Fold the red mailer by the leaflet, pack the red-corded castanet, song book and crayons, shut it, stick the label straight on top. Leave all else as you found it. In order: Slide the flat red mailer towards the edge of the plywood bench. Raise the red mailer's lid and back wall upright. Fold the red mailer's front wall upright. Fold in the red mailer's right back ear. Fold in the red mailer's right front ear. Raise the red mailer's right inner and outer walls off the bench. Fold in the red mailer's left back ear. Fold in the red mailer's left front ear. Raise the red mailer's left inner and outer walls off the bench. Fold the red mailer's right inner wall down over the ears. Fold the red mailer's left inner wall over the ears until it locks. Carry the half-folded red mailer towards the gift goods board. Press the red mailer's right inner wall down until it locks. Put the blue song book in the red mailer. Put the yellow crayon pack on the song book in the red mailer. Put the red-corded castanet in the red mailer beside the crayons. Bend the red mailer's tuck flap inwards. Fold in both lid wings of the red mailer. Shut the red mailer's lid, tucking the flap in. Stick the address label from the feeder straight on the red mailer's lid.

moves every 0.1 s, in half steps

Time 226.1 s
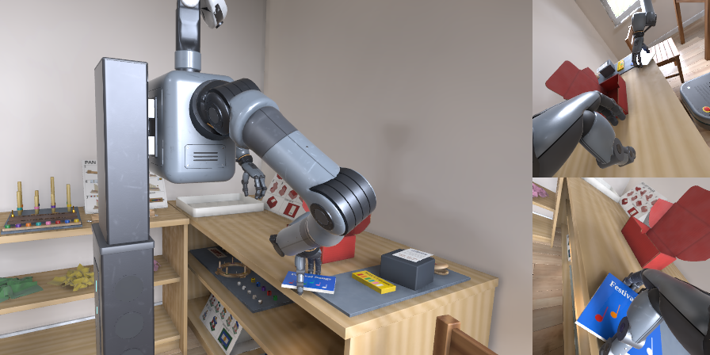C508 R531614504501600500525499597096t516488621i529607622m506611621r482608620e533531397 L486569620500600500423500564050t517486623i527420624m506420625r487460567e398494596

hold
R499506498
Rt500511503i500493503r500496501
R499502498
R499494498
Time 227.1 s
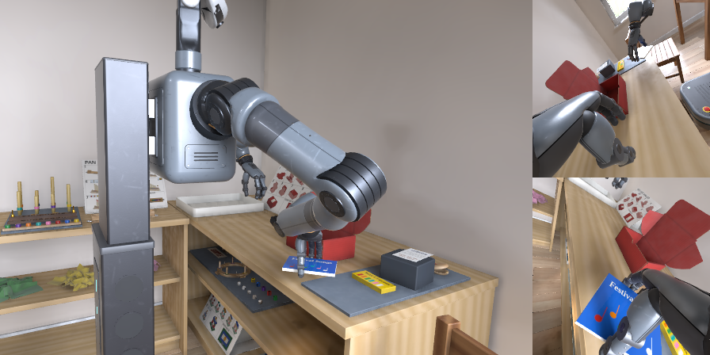C508 R531598504501600501525499597096t517488622i529607622m506607623r482607621e536525395 L487569620500600500423500564050t517486623i527420624m506420625r487460567e398494596

R498418501e523450493
R498434501e517460495
R500454500
R500476500
hold
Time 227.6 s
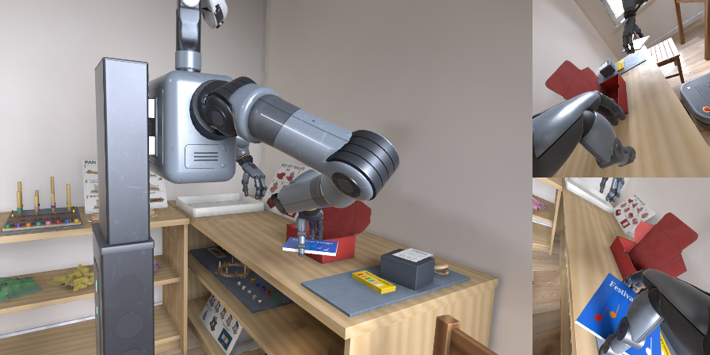C508 R531586504500600501525499597096t517488622i529608622m506608623r482607621e540516393 L487569620500600500423500564050t517486623i527420624m506420625r487460567e398494596

R500498500t499513502i500490503m500498501r500497501
hold
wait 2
Rt499510502i499487504m500496501r500495501
hold
R502498499
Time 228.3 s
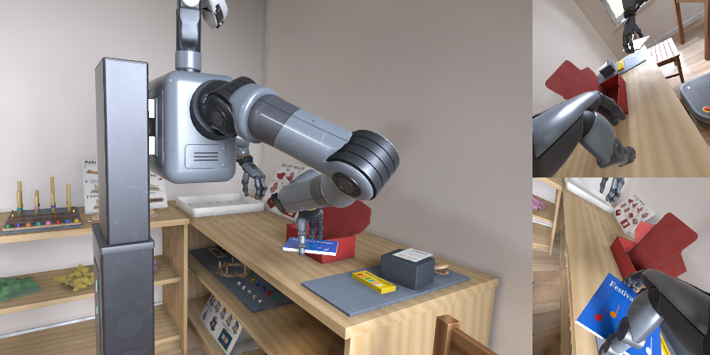C508 R531585504501600501525499597096t517489622i529608622m506608623r482608621e540516393 L487569620500600500423499564050t517486623i527420624m506420625r487460567e398494596

hold
Ri500489503m500498500r500497501
hold
R501500510500502500500
R506500525500506500500
R511500551500514500500
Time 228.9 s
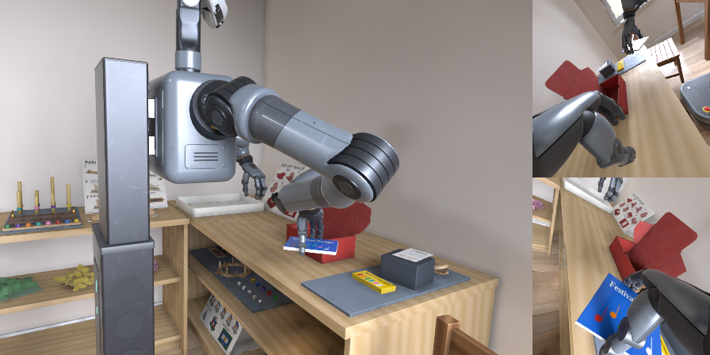C508 R531585505500600501526499596096t516488622i529608622m506608623r482608621e541517395 L487569620500600500423499564050t517486623i527420624m506420625r487460567e398494596

R517500576500522500500
R522498596500526500500
R524498608500528500500
R526498613501530498500e509548619
R526496615501532498500e503538622
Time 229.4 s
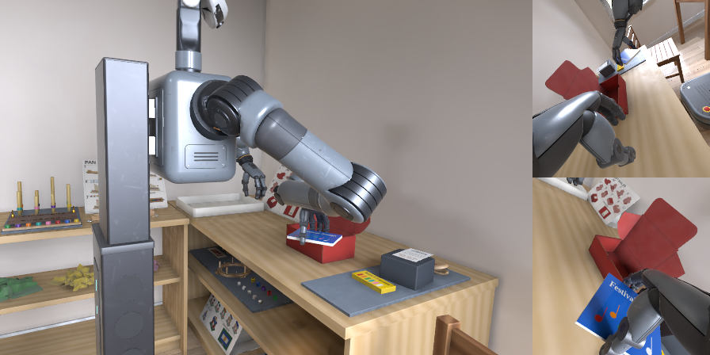C508 R537586531500600501549500587096t516488622i529608622m506608623r482608621e544532421 L487569620500600500423499564050t517486623i527420624m506420625r487460567e398494596

R526496615501532498500e493528623
R525498611502532499500e486518621
R528498613502532499500
R528498613501532498500
R528496613501530498500
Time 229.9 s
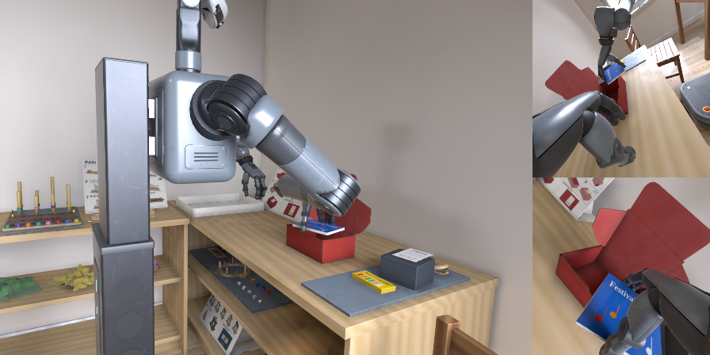C508 R544585559500600500571500571096t516488622i529608622m506608623r482608621e540536454 L487569620500600500423499564050t517486623i527420624m506420625r487460567e398494596

R527498611501530498500
R526504599501528498500
R519514576503522497500
R513528550504514499500t501511502r500496501e462476562
R509542524502508499500e477482536
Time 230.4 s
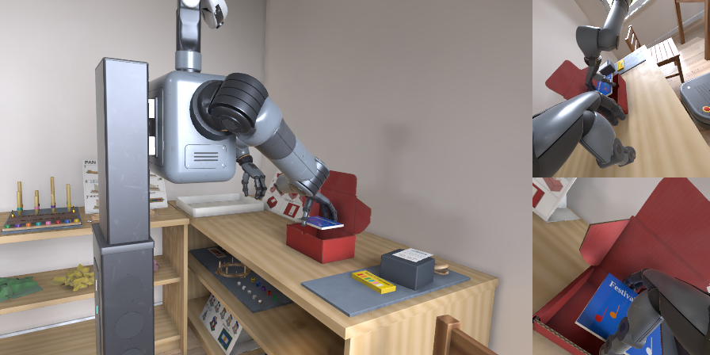C508 R549589585500600500586500551096t516488622i529608622m506608623r482608621e527530481 L486570620500600500423500564050t517486623i527420624m506420625r487460567e398494596

R508552506e489488520
R504556499e493492512
R504554499e489492514
R502552499e482496516
R502544499e480498516
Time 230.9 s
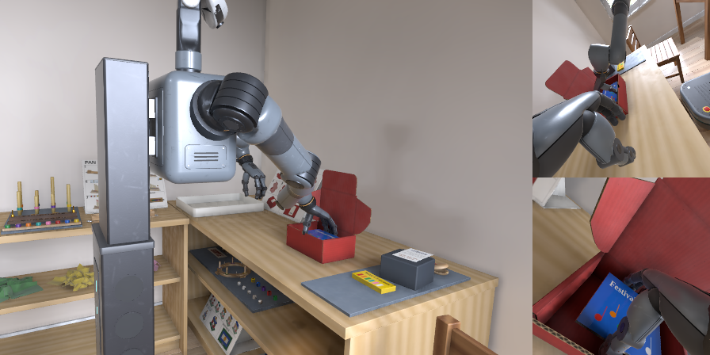C508 R550602586500600500587499550096t517489622i529608622m506608623r482608621e523527486 L487569620500600500423499564050t517486623i527420624m506420625r487460567e398494596

R502536499502500499500e484498515
R502528499t499509502i499488504m500497501e483498513
R502522499e483500512
R502516499e484500511
R500510500e490500507
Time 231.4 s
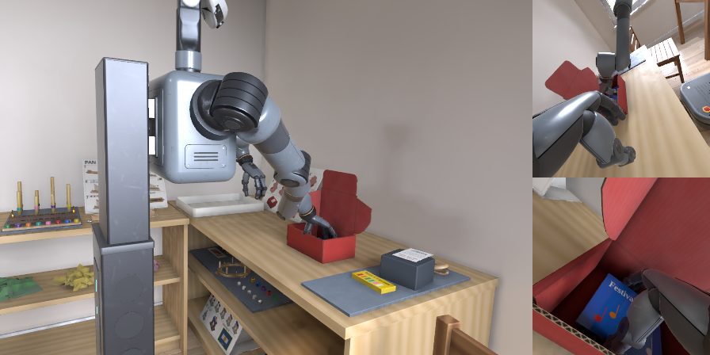C508 R550611586501600501587499550096t516488622i529608622m506607623r482607621e518527490 L487569620500600500423499564050t517486623i527420624m506420625r487460567e398494596

Rt499510502i500491502m500499500r500496501e495498506
Rt500508502i500493502m500501500
R500500500t500504501i500497501r500498501
Rt500499500i500500501m500499500r500500501
Ri500501500m500501500r500501500
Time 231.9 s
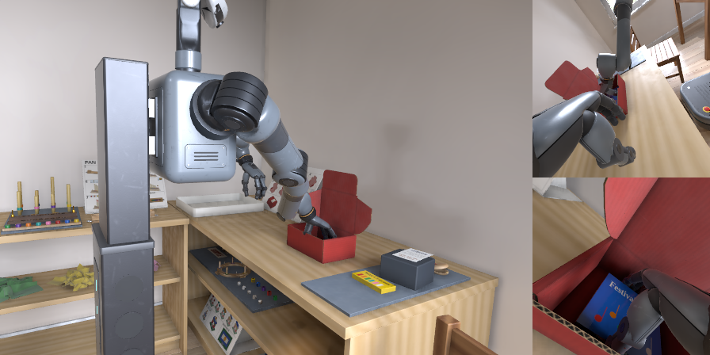C508 R550612586501600501586499550096t516487621i529608622m506608623r482607621e517527490 L487569620500600500423500564050t517486623i527420624m506420625r487460567e398494596

Rt500499500i500501499r500502499
Rt501502501i500497501m500502500r500499500
Rt501507502i500495502m500499500r500498500
Rt501513503i499492503m500498500r500497501
Rt500514504i499492503m500497501
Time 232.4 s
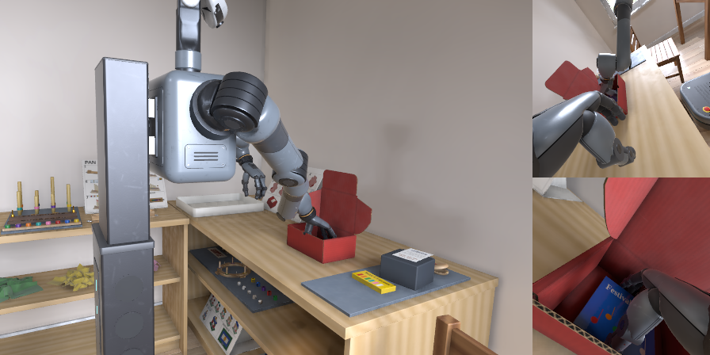C508 R550612586501600501586499550096t517490623i529606623m506608623r482607621e517527490 L486569620500600500423500564050t517486623i527420624m506420625r487460567e398494596

Rt500510503i500494502
Rt500502500i500498500m500501500r500501499
Rt500494498i500503499m500503499r500504498
Rt500492497i500505498m500504499r500505498
Rt500491497i500504498m500503499
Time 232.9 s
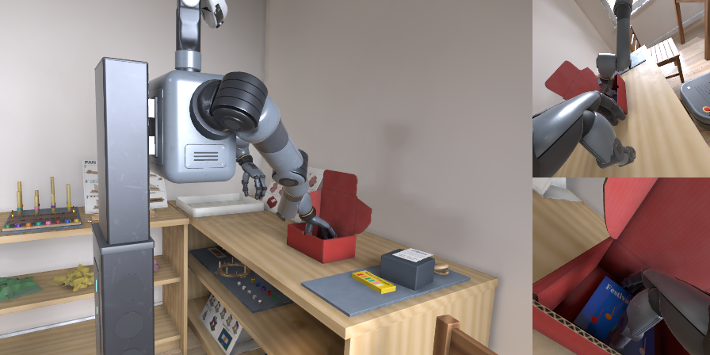C508 R550612586501600501587499550096t517487622i529609622m506609623r482609620e517527490 L486569620500600500423500564050t517486623i527420624m506420625r487460567e398494596

Rm500503499
Rt500493496
Rt500493496m500504498
Rt501494496i501507497m500505498
Rm500506498
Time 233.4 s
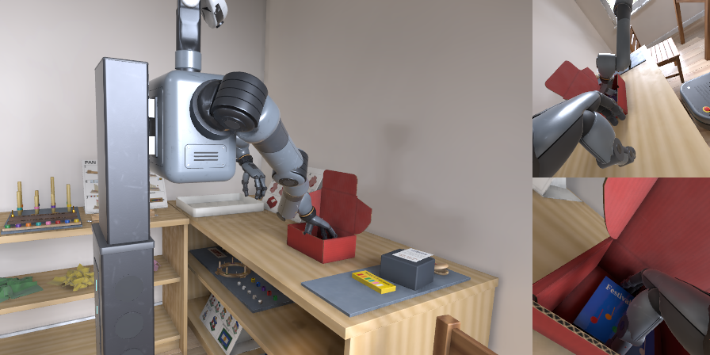C508 R550612586501600501586499550096t517485620i529608623m506608623r482611619e517527490 L487569620500600500423500564050t517486623i527420624m506420625r487460567e398494596

Rt501493497i500503498
Ri500499500m500507498
Rt500495498i500496501m500503499
Rt500501500i500497500m500501500
Rt500503501i500494502m500499500r501492502
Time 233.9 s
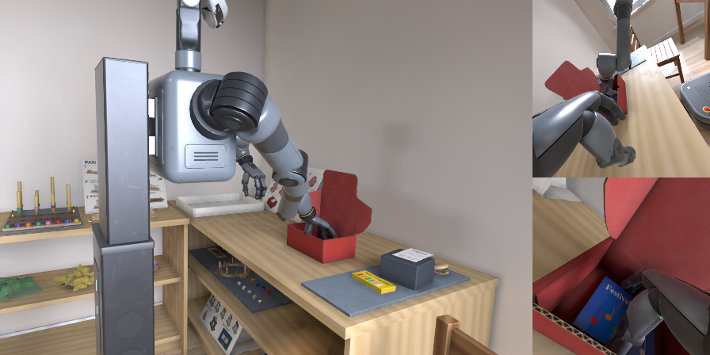C508 R550612586501600501586499550096t517486620i529605624m506608623r482611619e517527490 L487569620500600500423500564050t517486623i527420624m506420625r487460567e398494596

Rt500499500i500497501m500501500
Rt500497499i500500501r501492501
R500498500t500495498i500503499
R500492500
R500480500t500497499m500503499r500505499e530482495
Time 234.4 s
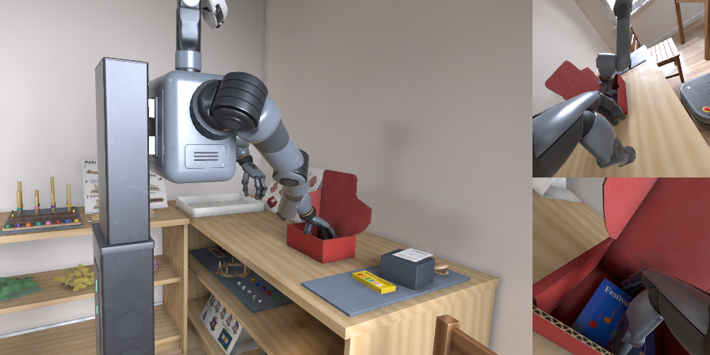C508 R550612586501600501586499550096t517484619i529605624m506607624r483601621e518527490 L487570620500600500423500564050t517486623i527420624m506420625r487460567e398494596

R499466498t500498500i501505497m500504499r499510498e546472492
R501450498e551464489
R499432498t500500501i500503498e552462486
R501418496t500503501i500499500m500501500e554464478
R505414488498496501500t500505501
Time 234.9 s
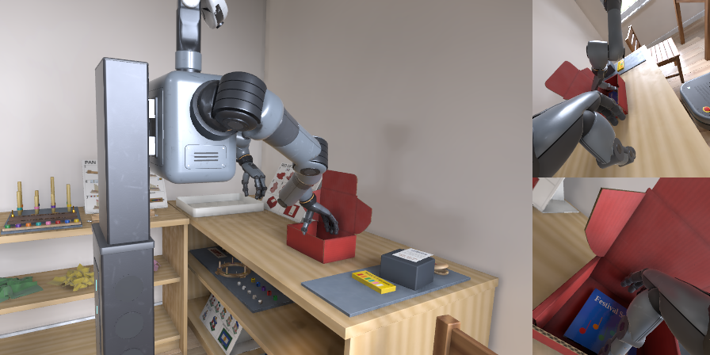C508 R550597586501600501587498550096t517485620i529609621m506610623r482611619e531518486 L487570620500600500423500564050t517486623i527420624m506420625r487460567e398494596

R517426472498488501500t500498500i500502500m500501500
R531448449498480501500t500496499
R545468426498472501500e575468415
R553482411498466501500e571468395
R557492404499462502500e561468390
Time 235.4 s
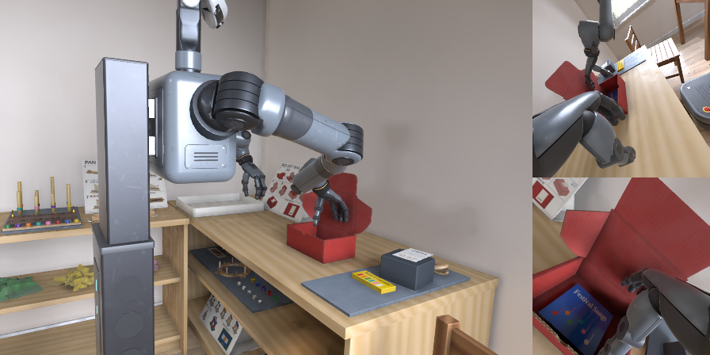C508 R559584571502600501575498567096t517483620i530611621m506611623r482611619e550509467 L487569620500600500423500564050t517486623i527420624m506420625r487460567e398494596

R543498427499470502500e538476420
R519498467
R503500495
hold
hold
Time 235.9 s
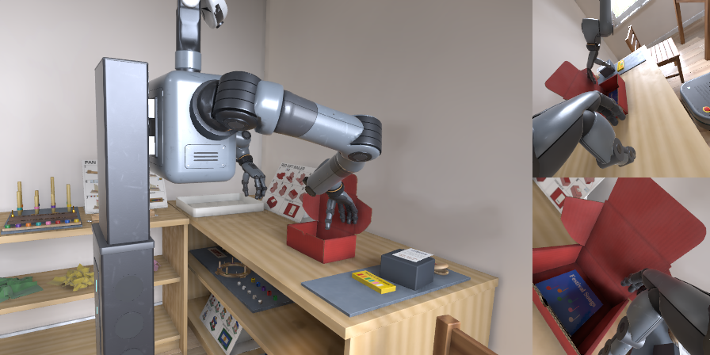C508 R565583562501600501565499576096t517483620i530611621m506611623r482611619e554506456 L487569620500600500423500564050t517486623i527420624m506420625r487460567e398494596

R501500498
hold
R516498470500488500500
R551494412500464500500
R577490373501452502500e528438377
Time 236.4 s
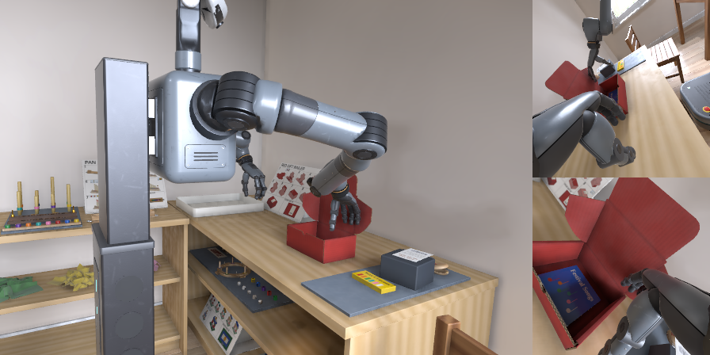C508 R569583554501600500556499583096t517483620i530611621m506611623r482611619e557503448 L486570621500600500423500564050t517486623i527420624m506420625r487460567e398494596

R575490373501454502500e516430395
R562490394501460502500e507430433 L501496496
R553492411498464501500e501422462 Le500500500
R544490430500470500500e498422486
R533494448500480500500
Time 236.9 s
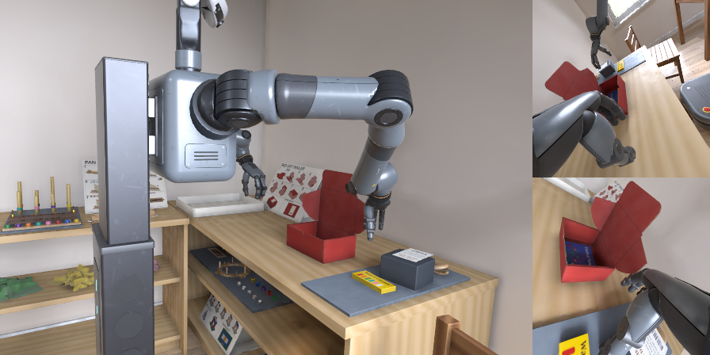C508 R585581527500600500522500598096t517483620i530611621m506611623r482611619e559484430 L486569620500600500423500564050t517486623i527420624m506420625r487460567e398494596

R521496466500488500500
R510498484
hold
hold
hold
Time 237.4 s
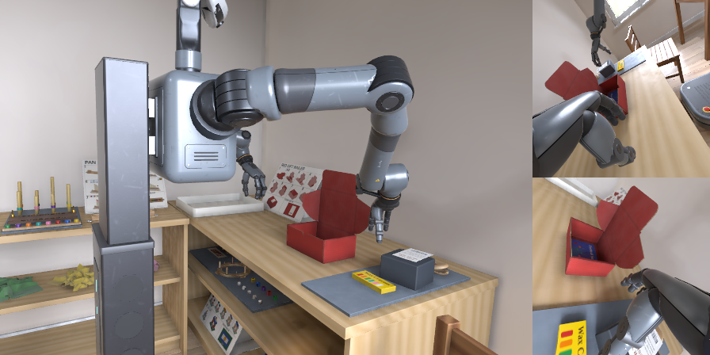C508 R588581522500600501517499599096t517483620i530611621m506611623r482611619e559479431 L486569620500600500423499564050t517486623i527420624m506420625r487460567e398494596

R500500500
hold
B508500500
B522500500
B537500500
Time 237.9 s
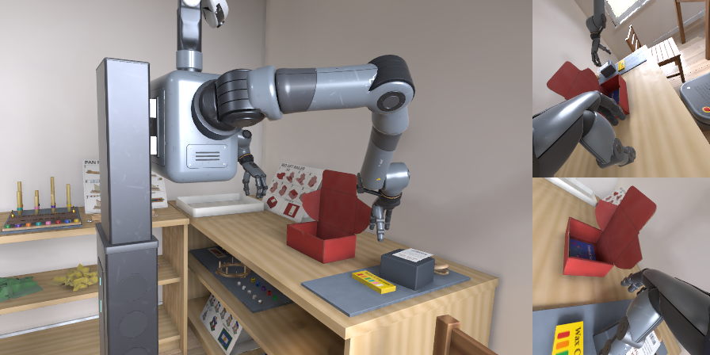C508 R589580523500600501517499599096t517483620i530611621m506611623r482611619e562479433 L487569621500600501423500564050t517486623i527420624m506420625r487460567e401494598

B547500499
B551500499
B547500499
B536500500
B521500500
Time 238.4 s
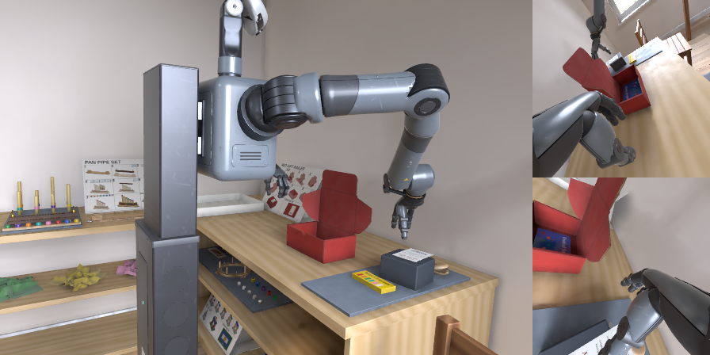C508 R613582537499600500517500599096t517483620i530611621m506611623r482611619e583479445 L512570635499600500423499564050t517486623i527420624m506420625r487460567e422494610

hold
hold
hold
hold
hold
